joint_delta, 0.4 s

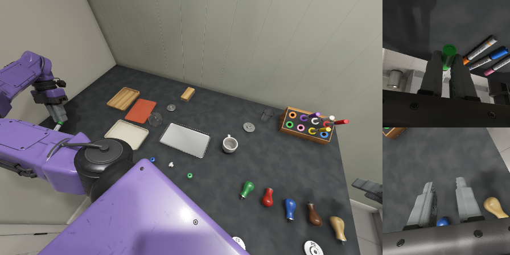R joints 153 83 36 132 67 72 33, 474 -265 996, 50 23 -83, 1 -96 -27, 30. L joints 67 125 93 71 50 138 -71, 35 716 933, -36 -34 -87, 61 -79 6, 16. Torso joints 700. Base. Head 40 55. Camera 105 46 1405, 44 37 -82, 64 -77 0

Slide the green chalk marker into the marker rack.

R500501500500500500499500 L520504588659564581480484 B500500500
